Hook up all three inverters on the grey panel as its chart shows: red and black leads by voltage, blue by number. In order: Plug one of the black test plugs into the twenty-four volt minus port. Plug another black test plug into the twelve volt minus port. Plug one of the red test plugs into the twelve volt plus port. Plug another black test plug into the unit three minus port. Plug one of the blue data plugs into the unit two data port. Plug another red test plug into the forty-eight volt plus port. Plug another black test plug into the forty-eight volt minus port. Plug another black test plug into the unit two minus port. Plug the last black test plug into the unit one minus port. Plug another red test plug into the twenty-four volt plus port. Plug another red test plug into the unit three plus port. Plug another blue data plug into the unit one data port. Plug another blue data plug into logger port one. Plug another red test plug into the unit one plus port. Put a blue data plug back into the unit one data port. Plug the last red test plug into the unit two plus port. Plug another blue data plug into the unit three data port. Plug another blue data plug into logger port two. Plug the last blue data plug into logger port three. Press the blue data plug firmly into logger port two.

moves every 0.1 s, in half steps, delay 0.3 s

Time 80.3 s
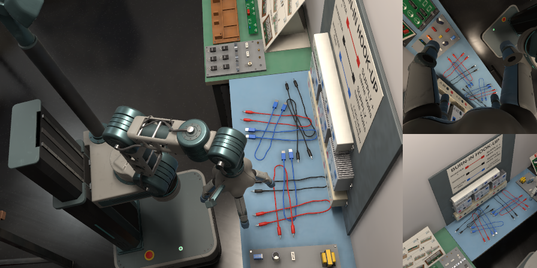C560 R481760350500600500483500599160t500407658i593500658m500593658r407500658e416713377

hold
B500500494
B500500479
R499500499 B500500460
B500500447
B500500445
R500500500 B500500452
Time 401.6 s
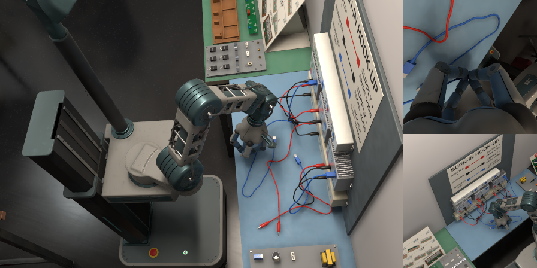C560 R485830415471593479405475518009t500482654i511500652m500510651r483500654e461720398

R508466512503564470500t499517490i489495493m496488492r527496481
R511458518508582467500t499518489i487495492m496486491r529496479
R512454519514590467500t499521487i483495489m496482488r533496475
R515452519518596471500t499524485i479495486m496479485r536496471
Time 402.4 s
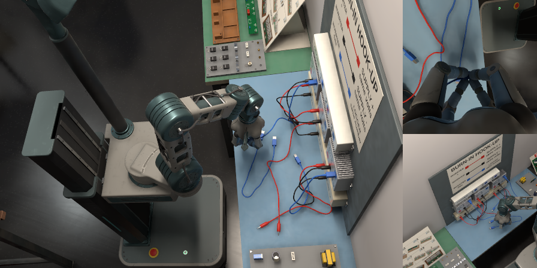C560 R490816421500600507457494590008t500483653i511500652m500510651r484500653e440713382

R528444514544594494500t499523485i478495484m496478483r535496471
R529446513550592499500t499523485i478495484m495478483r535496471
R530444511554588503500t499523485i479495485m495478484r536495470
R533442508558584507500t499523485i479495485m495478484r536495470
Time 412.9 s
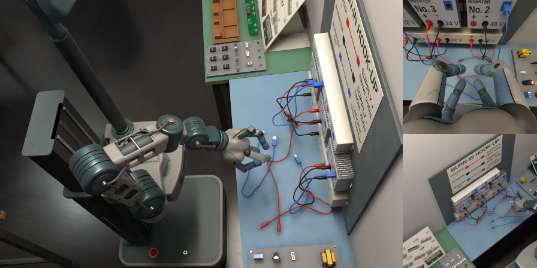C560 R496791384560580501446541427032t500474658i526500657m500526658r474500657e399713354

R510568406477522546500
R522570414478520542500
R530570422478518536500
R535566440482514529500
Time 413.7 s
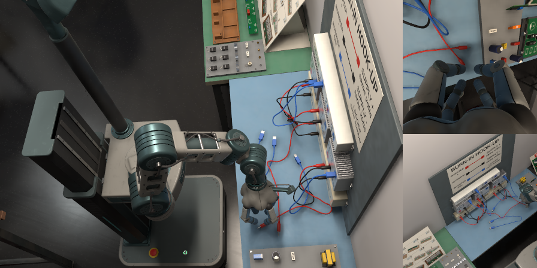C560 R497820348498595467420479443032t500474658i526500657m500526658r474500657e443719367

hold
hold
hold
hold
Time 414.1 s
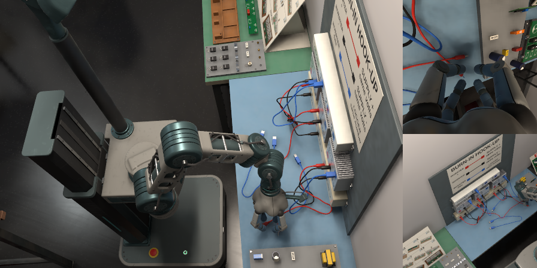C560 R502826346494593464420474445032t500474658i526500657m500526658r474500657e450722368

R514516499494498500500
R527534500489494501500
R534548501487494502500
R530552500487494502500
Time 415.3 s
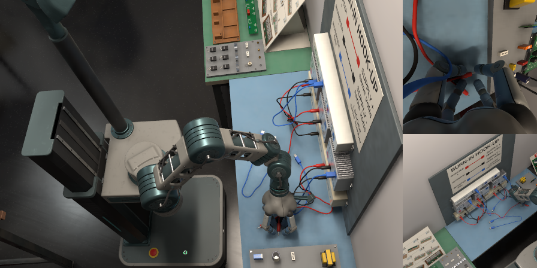C560 R509838346496589455423469444027t500478656i525500657m500524657r478500656e463730374

Rt500505499i497500500m500497499r509500496
Rt500510496i489500495m500489494r517500491
Rt500516491i480500487m500480487r526500483
R500504500t500521488i475500481m500474481r532500477
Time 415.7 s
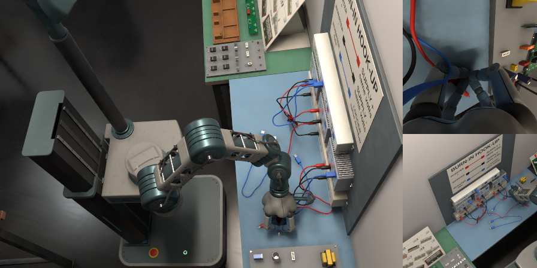C560 R509839346496589455423468444006t500483653i510500650m500509650r484500653e464730374

R499504499t500523485i472500477m500472477r535500473
R499504499m500472477
hold
R499502499
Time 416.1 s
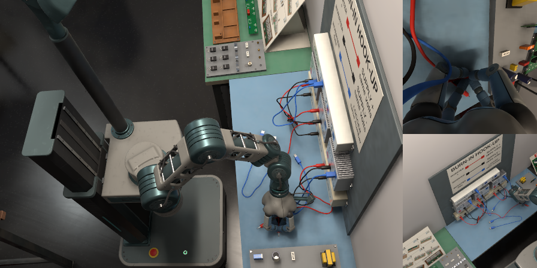C560 R509839346496589455423468444005t500484653i509500651m500508651r485500653e464730374

R499500499
R500496500
R500492500
R500482500t500516491i478500484m500478484r526500482
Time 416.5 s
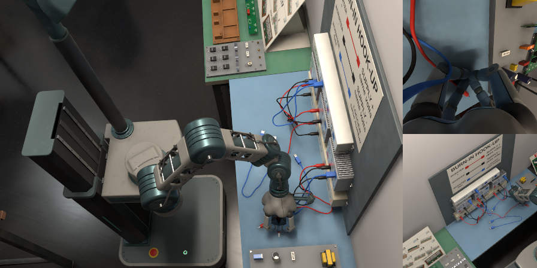C560 R509839346496589455423468444003t500486652i509500651m500508651r487500652e463730374

R500470500t500511495i485500490m500485490r519500488
R500464500t500506498i492500496m500492496r512500494
R500466500i492500496m500492496r512500494
R500476500m500491495
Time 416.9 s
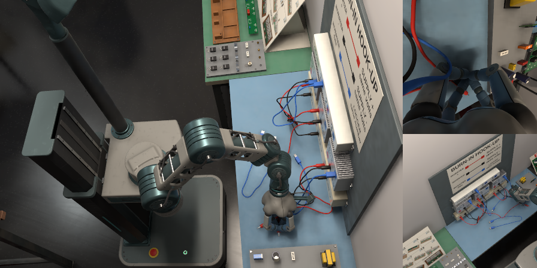C560 R509836346496589455423468444003t500486652i509500651m500508651r487500653e462728374

hold
hold
hold
hold
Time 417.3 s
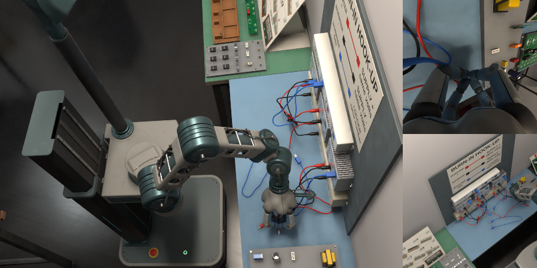C560 R509830346496589455423468444005t500486654i510500652m500509652r487500654e459726374

hold
hold
hold
hold
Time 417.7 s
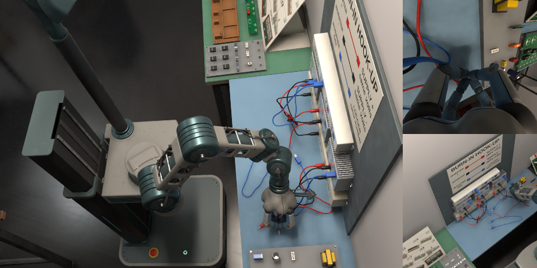C560 R509830346496589455423468444005t500486654i510500652m500509652r487500654e460726374

hold
hold
hold
R501498499
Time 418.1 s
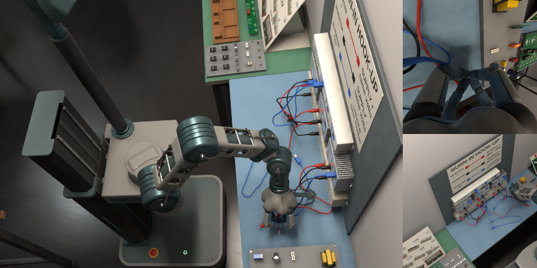C560 R509830346496589455423468444005t500486654i510500652m500509652r487500653e460726374

Re507492504
Re513484509
Re515482513
Re515484516
Re514486518
Re512486519
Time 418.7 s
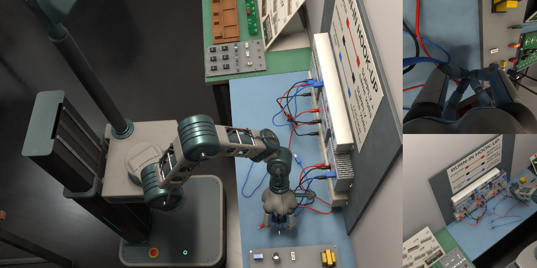C560 R509830346496589455423468444005t500485654i510500652m500510652r487500654e461725374

Re514488521
Re512490522
Re512492522
Re511494524
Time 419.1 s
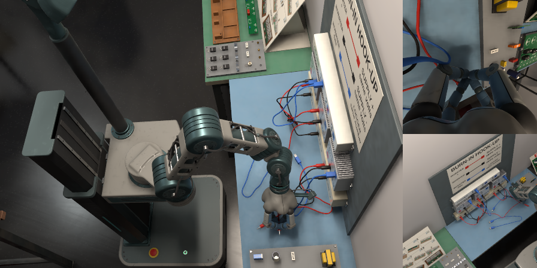C560 R509830346496589455423468444005t500485654i510500652m500510652r487500654e464721379

Re510494525
Re510496525
Re510496525
Re508498527
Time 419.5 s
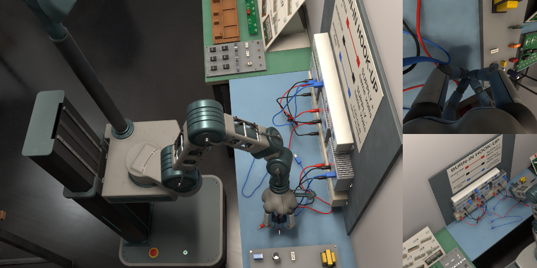C560 R509830346496589455423468444005t500485654i510500652m500510652r487500654e466719384

Re508500527
Re508500527
R500500500e508502527
Re507502528
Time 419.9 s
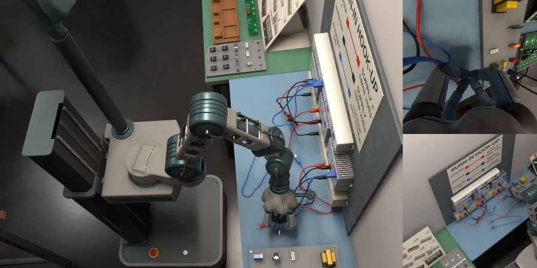C560 R509830346496589455423468444005t500485654i510500652m500510652r487500654e468719389

Re505504527
Re504504525
Re504506525
Re504508525
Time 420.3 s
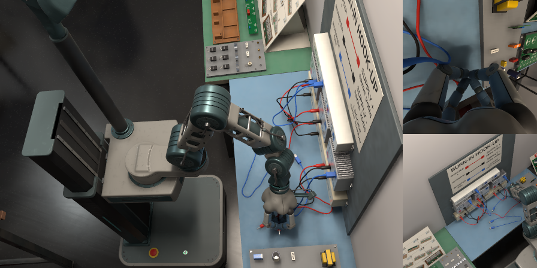C560 R509830346495589455423468444005t500485654i510500652m500510652r487500654e469719393

Re503508524
Re500510524
R494496500
R483488504500498500500
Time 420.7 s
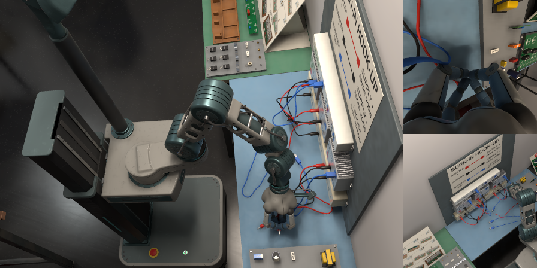C560 R509830346495589455423468444005t500485654i510500652m500510652r487500654e470721399

R466476504
R445462507503496500500
R434450516504492501500
R433438529504486501500t500510496i488500493m500488493r515500491
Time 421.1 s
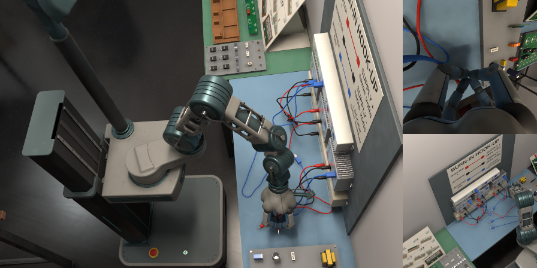C560 R508829346496589455424468444005t500485654i510500652m500510652r487500654e468720401

R446428548504476501500t500513494i483500490m500483490r520500488e390478570
R462416571506464503500t500515491i480500486m500480486r524500484e382488582
R476408589506454503500t500518488i476500482m500476482r528500480e376498582
R483404596503448503500t500521486i473500479m500473478r531500476
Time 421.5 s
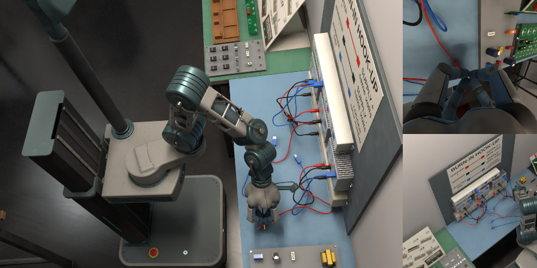C560 R494817351500590457428470437005t500486654i510500652m500509652r487500654e446713412

R485404600501448501500t500523484i470500475m500470475r534500472
R486404604499446501500
R489410607497446500500
R494422614499448499500
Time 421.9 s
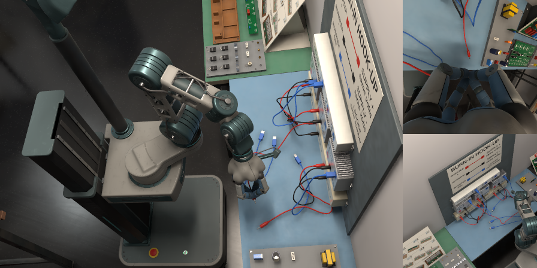C560 R489798369513591462454471416003t500486654i509500652m500508652r487500654e419715428

R498438620498448496500
R503456630498448496500
R505470637497450494500
R508476640495450490500
